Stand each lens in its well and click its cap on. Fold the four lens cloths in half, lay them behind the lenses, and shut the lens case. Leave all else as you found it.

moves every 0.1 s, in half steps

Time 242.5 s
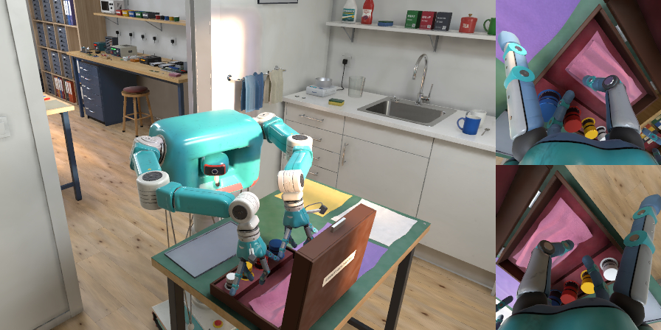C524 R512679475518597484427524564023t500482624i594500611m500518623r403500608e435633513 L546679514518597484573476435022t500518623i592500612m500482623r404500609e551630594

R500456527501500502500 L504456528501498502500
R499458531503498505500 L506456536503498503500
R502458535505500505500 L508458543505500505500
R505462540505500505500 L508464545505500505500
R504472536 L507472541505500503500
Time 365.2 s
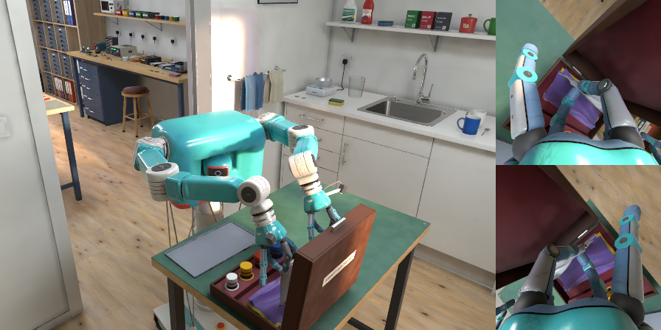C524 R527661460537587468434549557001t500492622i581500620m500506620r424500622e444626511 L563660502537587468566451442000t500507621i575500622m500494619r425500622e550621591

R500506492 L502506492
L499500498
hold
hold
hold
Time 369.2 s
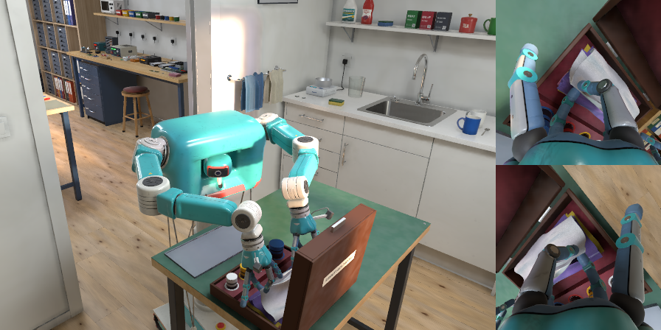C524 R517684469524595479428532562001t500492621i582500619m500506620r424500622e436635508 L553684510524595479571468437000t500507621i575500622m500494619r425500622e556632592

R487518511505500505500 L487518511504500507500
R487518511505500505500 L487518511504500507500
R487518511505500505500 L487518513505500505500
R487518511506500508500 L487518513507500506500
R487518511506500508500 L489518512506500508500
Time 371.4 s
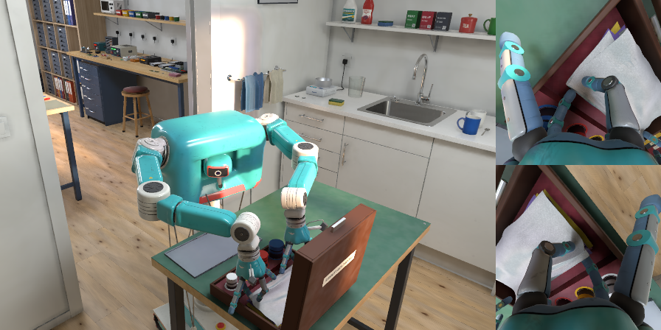C524 R511695474514598488426518564019t500483623i595500610m500516623r407500611e436639508 L547695515514598488574482435019t500517623i591500612m500484623r409500613e556638592

Rm500503501r495500496 Li505500495r494500495
hold
hold
R502486500 L500486500499500498500i501500500
R502474499499500498500 L502474500497500497500i501500500
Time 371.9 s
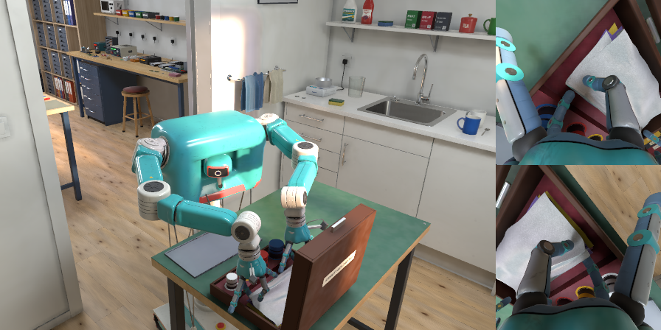C524 R511694474514598488426519564022t500482623i596500609m500517623r403500608e436639508 L547694515514598488574481435022t500518623i596500608m500482623r404500609e556637592

R502458500 L501460502
R498450501 L499450504
R495448503 L499446506
R495448505 L498450508
R498452510 L501454513
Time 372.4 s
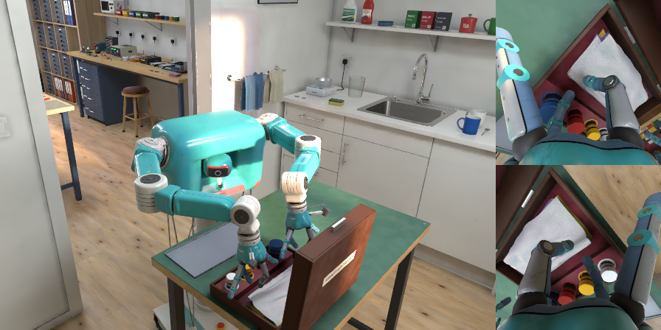C524 R511682474515598487426520564022t500482623i596500609m500517623r403500608e435633507 L547682515515598487574480435022t500518623i596500609m500482623r404500609e558631592

R501454515 L504454519
R501458523501500502500 L504458526502500500500
R501460529 L505460532503500503500
R504462534503500503500 L507462539503500505500
R507466539503500505500 L510466544503500505500
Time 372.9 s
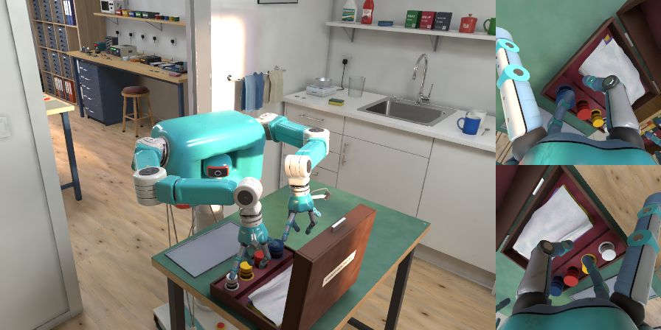C524 R512671481513598489426517565022t500482623i596500609m500517623r403500608e435627508 L549671524513598488574483435022t500518623i596500609m500482623r404500609e566625597

R508474535503500505500 L508474537503500503500
R504482526 L506482526
R499490512 L501490513502500500500
hold
R500496502
L500496502
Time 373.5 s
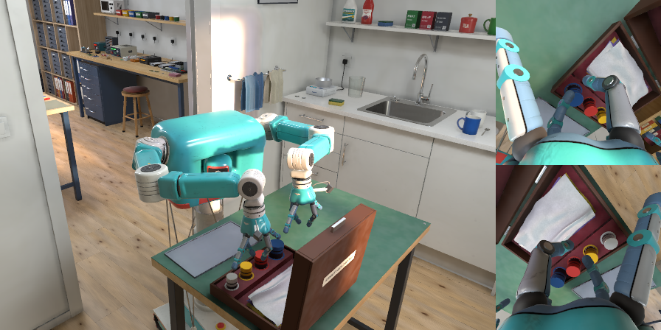C524 R513668486511599490425515565022t500482623i596500609m500517623r403500608e436625508 L550668529512599490574485435022t500518623i596500609m500482623r404500609e571623600

hold
hold
hold
R500488502499506496500t500492500m500508500 L502496511t500508500m500492500
R499478504497512493500t500484500m500517500 L503492521500500502500t500517500m500483500
R501466504496518489500t500477500m500524500 L504488534t500524500m500476500
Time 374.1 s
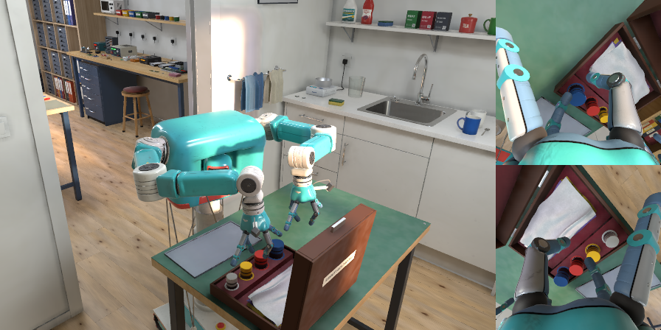C524 R513665486514598488430519569042t500471624i596500609m500527623r403500608e435624508 L551667532511599490574485435042t500529623i596500609m500473623r404500609e573623602

R503462505495522486500t500477500m500525500 L505486540502500500500t500527500m500472500
R503460503495522485500 L505486540502500500500t500527500m500471500
R506460501495522485500 L505486540t500527500m500471500
R508460502495524485500 L507488541t500521500m500476499
R508460502495524485500 L509488541501500502500t500512500m500483499
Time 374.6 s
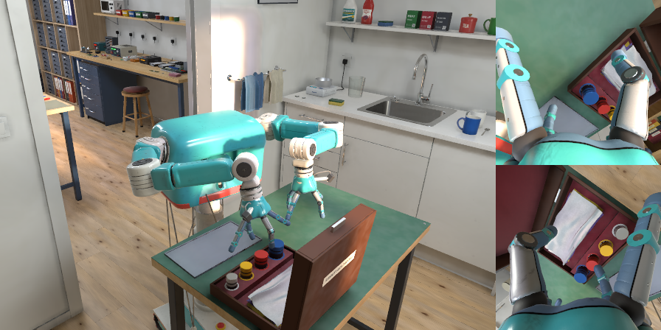C524 R515655486525595479450531581082t500452624i596500609m500547623r403500608e431621508 L553664542511599491574486435121t500568624i596500609m500433624r404500609e581621609

R508462500498522483500 L507488541t500507500
R511464498498522483500 L505488538t500504499
R510466500497522485500 L506488536t500502499
R512468501497522485500 L507488539502500500500
R513468499500522484500 L507488539
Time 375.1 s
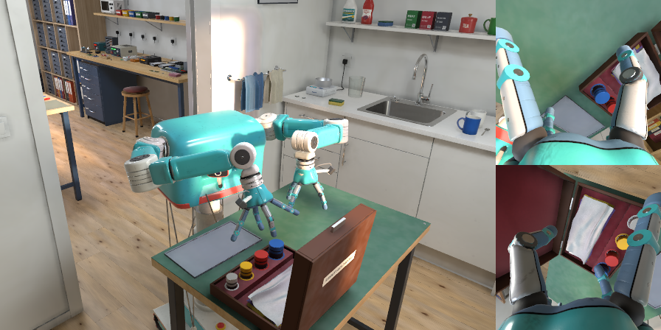C524 R518647485533590472471538588082t500452624i596500609m500548623r403500608e430618508 L554662552510599491574487434126t500572623i596500609m500427623r404500609e587620617

R513470499500520484500 L506490536
R513472497500520484500 L506492536501500502500
R513474497498520483500 L506492536
R515476499500520484500 L506490534
R515476497500520484500 L506490534
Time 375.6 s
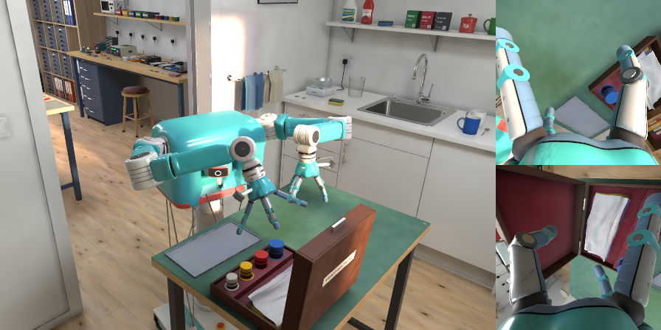C524 R522639484541584465497540592082t500452624i596500609m500548623r403500608e431616508 L557660562509599492575488434126t500572623i596500609m500427623r404500609e592619624

R517476496500520484500 L506492534
R519476496500520482500 L506492534502500500500
R522478495502518482500 L506492534
R522480493502518482500 L505492532
R524480493503518480500 L507494532501500502500
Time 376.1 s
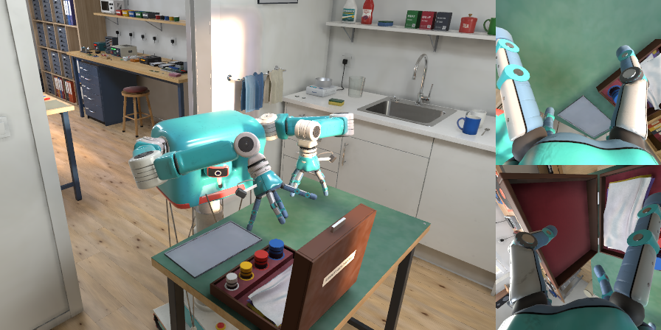C524 R529634482548577458521537591082t500452624i596500609m500548623r403500608e433615509 L558659571508599493575489434126t500572623i596500609m500427623r404500609e596619631

R527478492503518478500 L507492532
R529480490505518481500 L505492532
R531480491505518479500 L505492532
R531482491505516479500 L507494530
R531482489505516479500 L505494530
